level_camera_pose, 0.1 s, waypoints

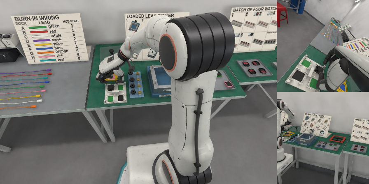R -155 616 511, -3 100 -1, -100 -3 -3, 22, tips 23 36 155, 24 97 157, 9 62 97, -14 58 85, -31 57 77. Base. Head -6 54. Camera 673, 0 81 59, 100 0 0
R461654378497600499400497497022t500500500i500500500m500500500r500500500l500500500 B500500500 E500500

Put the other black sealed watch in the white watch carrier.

R472645380497600499401498515021m500500507r500500502l501499506
